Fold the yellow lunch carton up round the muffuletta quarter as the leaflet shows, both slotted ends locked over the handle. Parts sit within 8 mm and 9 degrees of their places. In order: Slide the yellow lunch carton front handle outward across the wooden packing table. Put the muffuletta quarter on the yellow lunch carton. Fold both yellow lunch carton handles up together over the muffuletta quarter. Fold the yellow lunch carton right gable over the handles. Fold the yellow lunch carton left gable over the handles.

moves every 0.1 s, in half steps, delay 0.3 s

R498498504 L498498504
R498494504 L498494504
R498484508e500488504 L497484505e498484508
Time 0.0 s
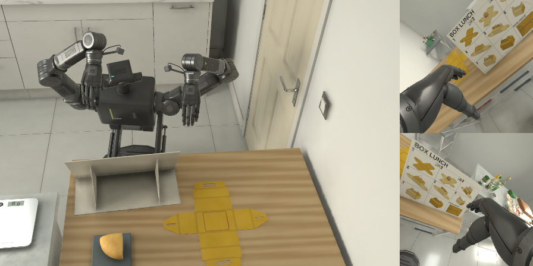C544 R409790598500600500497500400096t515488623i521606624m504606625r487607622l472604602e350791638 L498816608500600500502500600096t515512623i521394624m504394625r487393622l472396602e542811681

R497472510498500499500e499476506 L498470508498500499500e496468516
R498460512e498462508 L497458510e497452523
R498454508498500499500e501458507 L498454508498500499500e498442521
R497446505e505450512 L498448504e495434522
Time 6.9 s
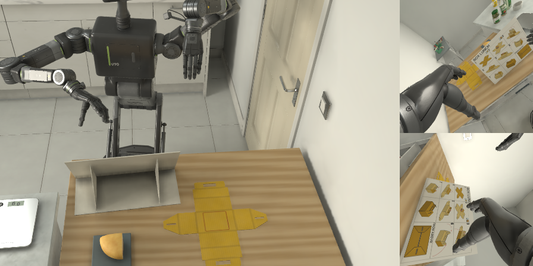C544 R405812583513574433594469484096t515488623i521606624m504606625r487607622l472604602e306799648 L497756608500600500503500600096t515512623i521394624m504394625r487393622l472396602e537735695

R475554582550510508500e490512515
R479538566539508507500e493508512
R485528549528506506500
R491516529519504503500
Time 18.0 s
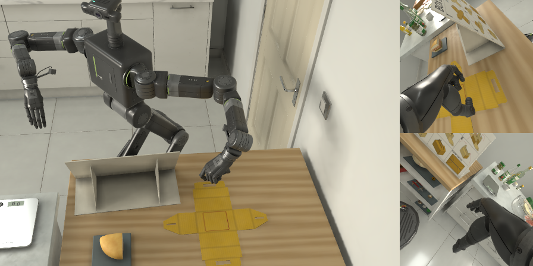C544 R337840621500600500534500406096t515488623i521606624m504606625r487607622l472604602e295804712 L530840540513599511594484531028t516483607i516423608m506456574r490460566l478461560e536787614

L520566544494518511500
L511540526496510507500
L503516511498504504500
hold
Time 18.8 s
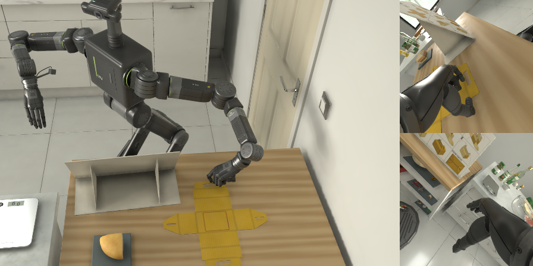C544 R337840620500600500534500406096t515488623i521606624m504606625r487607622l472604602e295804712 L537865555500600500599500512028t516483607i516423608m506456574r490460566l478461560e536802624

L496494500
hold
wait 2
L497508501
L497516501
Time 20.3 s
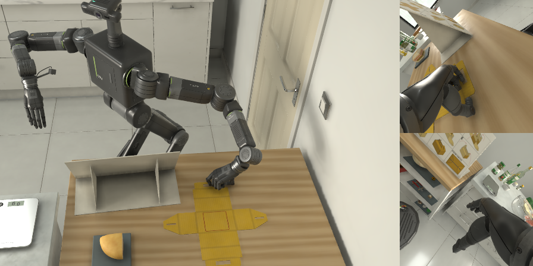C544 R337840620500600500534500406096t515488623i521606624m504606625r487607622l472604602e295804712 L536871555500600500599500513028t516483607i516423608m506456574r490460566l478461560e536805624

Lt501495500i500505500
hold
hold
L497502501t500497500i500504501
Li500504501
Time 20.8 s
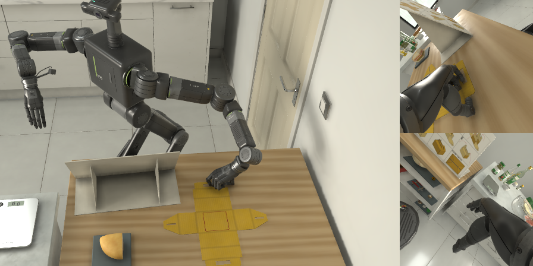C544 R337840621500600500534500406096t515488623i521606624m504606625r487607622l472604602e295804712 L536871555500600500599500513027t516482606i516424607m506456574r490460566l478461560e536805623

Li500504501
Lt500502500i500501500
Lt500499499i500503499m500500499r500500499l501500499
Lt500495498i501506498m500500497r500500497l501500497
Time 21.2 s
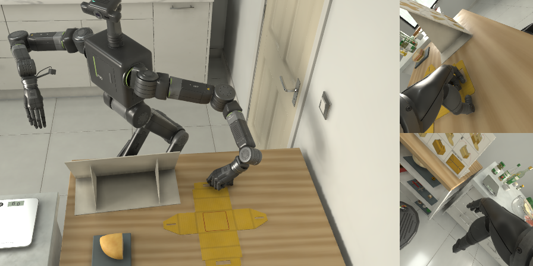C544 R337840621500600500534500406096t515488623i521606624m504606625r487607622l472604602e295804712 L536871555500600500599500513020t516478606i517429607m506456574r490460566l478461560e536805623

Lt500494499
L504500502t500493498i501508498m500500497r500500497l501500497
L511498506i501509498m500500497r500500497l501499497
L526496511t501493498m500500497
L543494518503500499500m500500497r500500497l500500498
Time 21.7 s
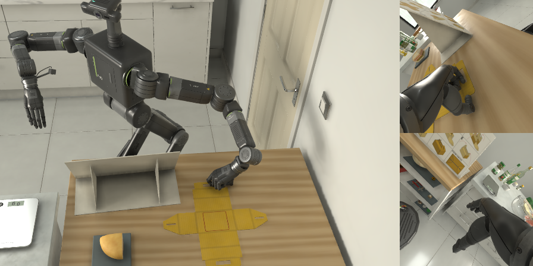C544 R337840621500600500534500406096t515488623i521606624m504606625r487607622l472604602e295804712 L536871555500600500599500513020t516478606i517430607m506456571r490460563l479461557e536805623

L550492524m500500497l500500498
L551492527m500500497r500499497l500500498
L548492530503500499500
L546494533m500500497r500499498l500499498
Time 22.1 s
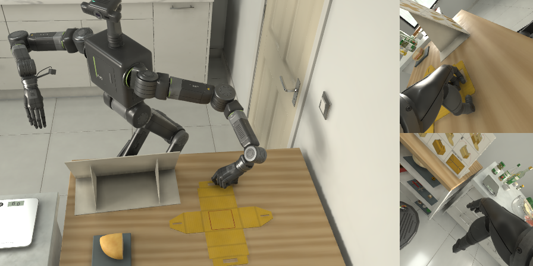C544 R337840620500600500534500406096t515488623i521606624m504606625r487607622l472604602e295804712 L543871558500600501599500513020t517478607i517430608m506456567r490460560l479460554e536805623

L543496539e501492503
L540498544e502490508
L536498547t500492497m500499499r499499499l500499499
L531498548
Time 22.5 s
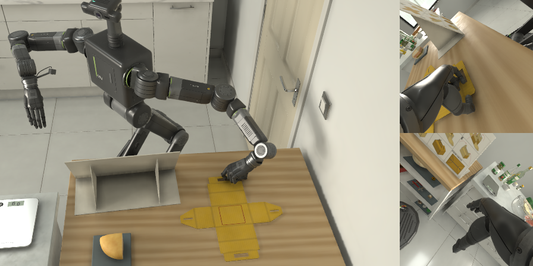C544 R337840620500600500534500406096t515488623i521606624m504606625r487607622l472604602e295804712 L553870564500600502599500512020t517478607i517430608m506456564r490459557l479460552e536804622

L527496551
L523498555
L519498558e499492531
Re500496500 L515496558e500480530
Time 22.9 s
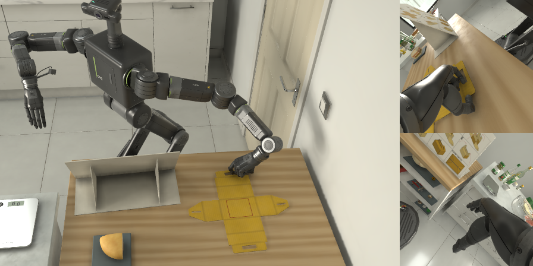C544 R337839620500600500534500406096t515488623i521606624m504606625r487607622l472604602e295804712 L560870573500600502599500512020t517478607i517430608m506455563r490458556l478458551e536803625

L512498558e501474528
L510502558498500499500e501476528
L508502558e497468530
L505502559e501458519
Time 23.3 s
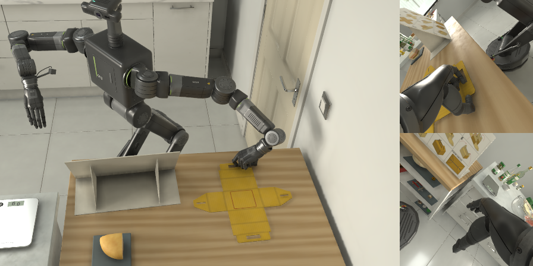C544 R337840621500600500534500406096t515488623i521606624m504606625r487607622l472604602e295804712 L565870585500600502599500512020t517478607i517430608m506455562r490458556l478458551e536801631

L503502554498500499500e498450512
L501500541e499460506
L500500525e499478502
hold
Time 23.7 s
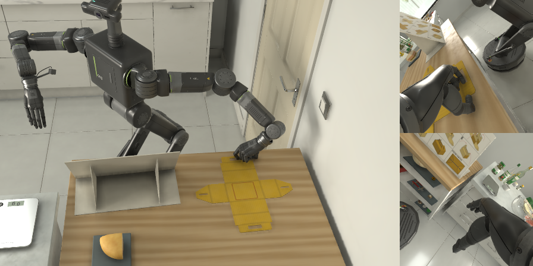C544 R337840621500600500534500406096t515488623i521606624m504606625r487607622l472604602e295804712 L566871596500600501599500512020t517478607i517430608m506455562r490458556l478458551e536794636

hold
hold
Lt499496499i501505499
Lt500501500i500501500
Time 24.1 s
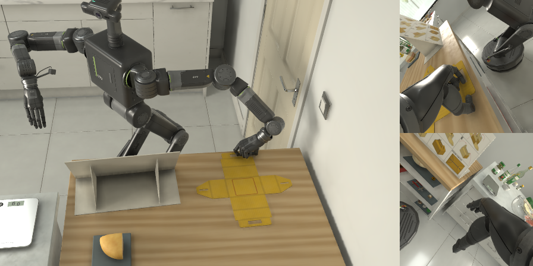C544 R337840621500600500534500406096t515488623i521606624m504606625r487607622l472604602e295804712 L567871601500600500599500512020t517478607i517430608m506455562r490458556l478458551e536788637

Li500499500
Lt500502500i500498500
Lt500503500i500497500
Lt499504500i499496500
Lt497507502i498491501m500501504r500500503l500501503
Lt497507502i498490501m500501506r500501503
Li499491500m500500506r500502507l501502506
Lt499505501m500500506r500501505l501501504
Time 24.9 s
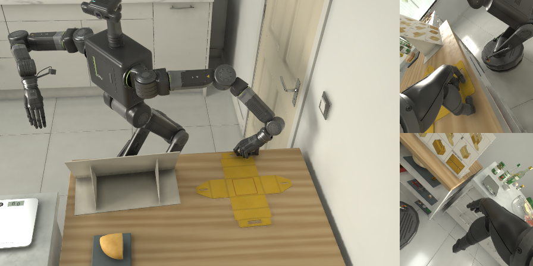C544 R337840621500600500534500406096t515488623i521606624m504606625r487607622l472604602e295804712 L567871601500600500599500512024t517481607i517428607m506455562r490458556l478458551e536788637

L498500499i500500499m500500506r500500504l500500503
L498498499t500504500i500503500r500500502l500500502
L499488497t501503500i501504500r500500502
L497468496i500503500r500500502e501474494
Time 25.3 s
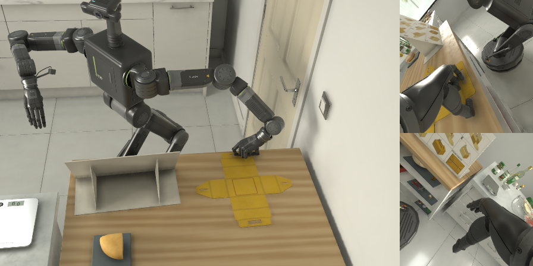C544 R337840621500600500534500406096t515488623i521606624m504606625r487607622l472604602e295804712 L567870601501600500599499512033t515485608i515418608m506456569r490460562l478460556e536788637

L489454478499492502500t501498499l501500501e498460492
L474454450502482501500t501496499e498458487
L461460420504470502500e497464485
L454460403504464502500l500500501
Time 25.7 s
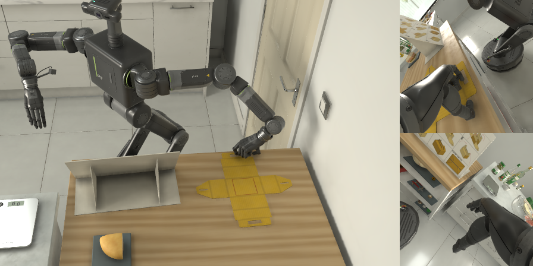C544 R337840621500600500534500406096t515488623i521606624m504606625r487607622l472604602e295804712 L567869600501600500599499512035t515489608i516421607m506456574r490460565l478461558e535786637

L452460398504462502500
L451460397504462502500
L451462400504462502500e498482483
L451462397504460502500e500494487
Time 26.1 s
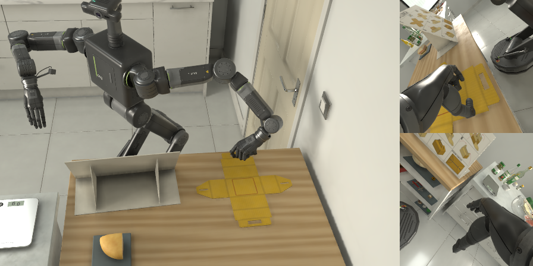C544 R337840620500600500534500406096t515488623i521606624m504606625r487607622l472604602e295803712 L561860587499600502596500530031t516485607i516422607m506456574r490460566l479461559e535778634

L452462398504460502500e503508490
L452460398504462502500e503510486
L452460398504462502500e502508479
L452462398504462500500e502504471
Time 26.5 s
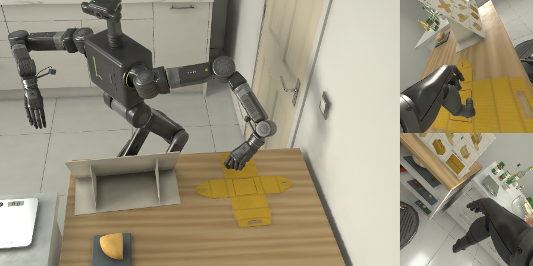C544 R337840620500600500534500406096t515488623i521606624m504606625r487607622l472604602e295804712 L551853567497600505584500554031t516485607i516422607m506456574r490460566l478461560e535774630

L451462397504460500500e499496463
L452460398504460502500e497492455
L452460398504460502500e493486449
L452460398502460501500e489474440
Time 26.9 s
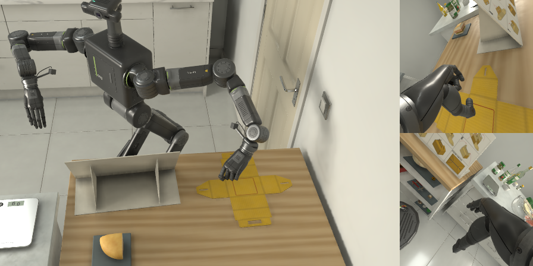C544 R337840620500600500534500406096t515488623i521606624m504606625r487607622l472604602e295803712 L542846546494600507568499574031t516485607i516422607m506456574r490460566l478461560e535775626

L452462398502460501500
L451462400504460502500
L451462400504462502500
L452460398504462500500
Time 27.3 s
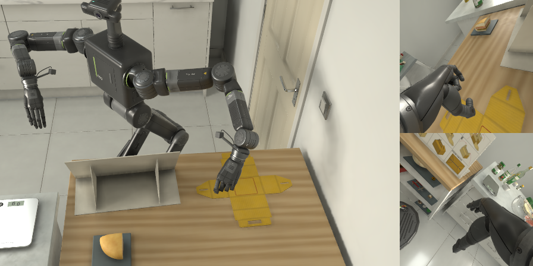C544 R337840620500600500534500406096t515488623i521606624m504606625r487607622l472604602e295804712 L534839528492599508549497587031t516485607i516422607m506456574r490460566l478461560e534772615

L462470419503468499500
L478484457
hold
hold
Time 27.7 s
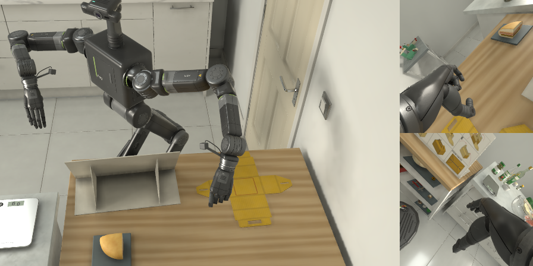C544 R337840620500600500534500406096t515488623i521606624m504606625r487607622l472604602e295804712 L524831505488599508521494598031t516485607i516422607m506456574r490460566l478461560e528764599

L498496504499500502500
hold
Li500500501
Lt501501504i500497506m500500505r500500501
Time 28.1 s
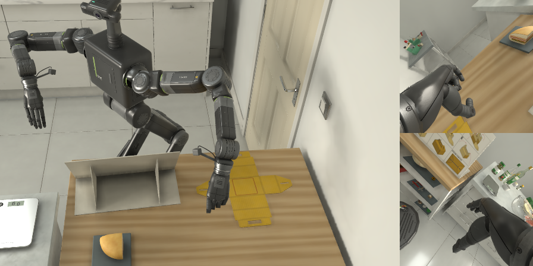C544 R337840620500600500534500406096t515488623i521606624m504606625r487607622l472604602e295804712 L522829500488599508513494599031t516485607i516422607m506456574r490460566l478461560e525762595

L497498501t502508512i501488514m499499521r500502512l501502505
Lt501517515i502479515m498478541r499492537l501499526
Lt498523511i504478509m498445543r497459553l497476545
Lt500518504i505488503m499447527r498436540l492440537
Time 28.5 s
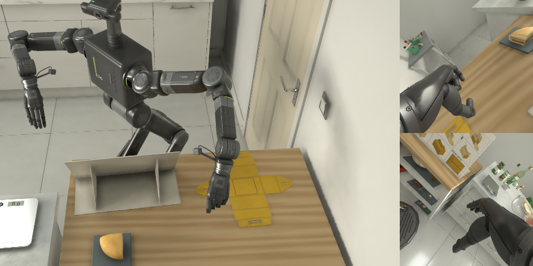C544 R337840620500600500534500406096t515488623i521606624m504606625r487607622l472604602e295804712 L521829500487599508513494599033t517486610i516419612m506457578r490460567l478461560e526763595

Lt499509500i503496500m500463508r499451516l493439514
Lt499504499m500483500r500476500l497466497
Lr500488498l500488494
Ll500494497
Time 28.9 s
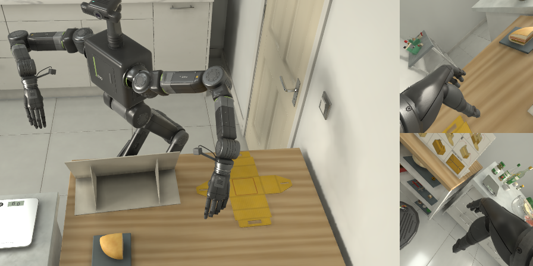C544 R337840620500600500534500406096t515488623i521606624m504606625r487607622l472604602e295804712 L521829500487599508513494599095t517510624i520395624m504405626r487411624l473420610e526763595

L490498497t500499500r500496499l500496498
L457504486i500501500m500501500l500499500e486484484
L419512473500498500500e477478467
L396516465501496498500
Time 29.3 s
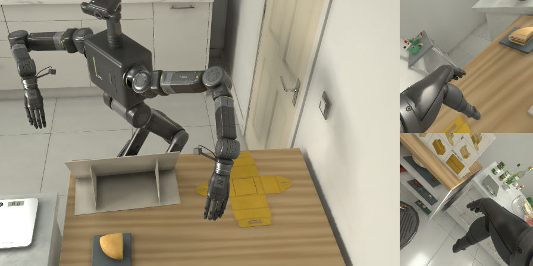C544 R337840620500600500534500406096t515488623i521606624m504606625r487607622l472604602e295804712 L521829500487599508513494599096t515512623i521394624m504394625r487394622l472396603e526763595

L393516463l500499500
L393516466500496500500
L393516466
L393516466e455490444
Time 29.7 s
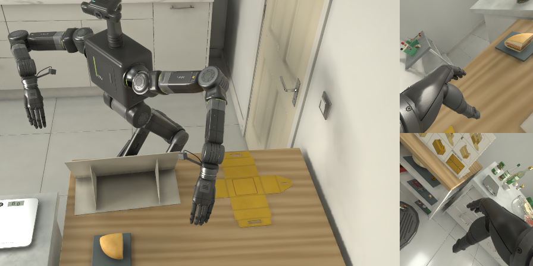C544 R337840621500600500534500406096t515488623i521606624m504606625r487607622l472604602e295803712 L509831496487599508512494599096t515511623i521396624m504394625r487394621l472397603e522759590

L394516464500498500500
L394516464500496500500
L394516464
L396514465499496502500e439498445
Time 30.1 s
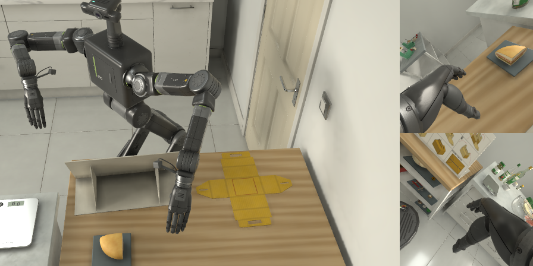C544 R337840620500600500534500406096t515488623i521606624m504606625r487607622l472604602e295803712 L488835489487599508510493599096t515511623i521395624m504394625r487394621l472396602e514757579

L398514466
L396514465498498499500
L396514465498498499500
L395516467500496500500e411502450
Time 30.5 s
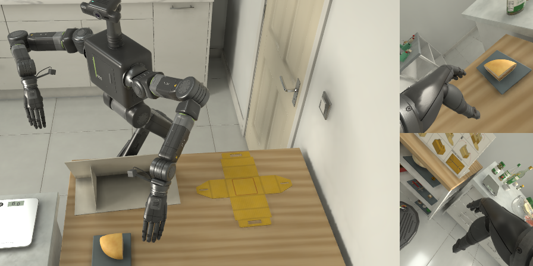C544 R337840620500600500534500406096t515488623i521606624m504606625r487607622l472604602e295803712 L465839481487599508507493599096t515511623i521395624m504394625r487394621l472396602e503756568

L401516470e410504457
L422512477
L451506485
L480500496
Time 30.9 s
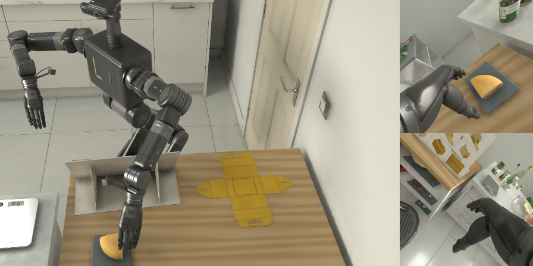C544 R337840620500600500534500406096t515488623i521606624m504606625r487607622l472604602e295803712 L447842474488599508506493600096t515511623i521395624m504394625r487394621l472396602e487757557

hold
hold
hold
hold
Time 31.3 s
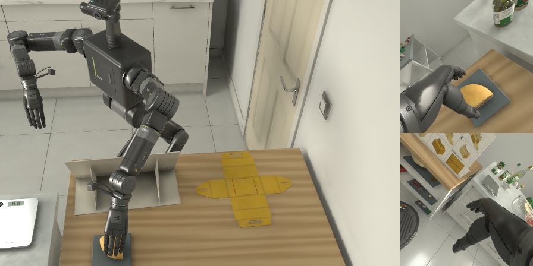C544 R337840620500600500534500406096t515488623i521606624m504606625r487607622l472604602e295804712 L435844470487599508505493600096t515511623i521395624m504394625r487394621l472396602e476758552

hold
hold
L503496504
hold
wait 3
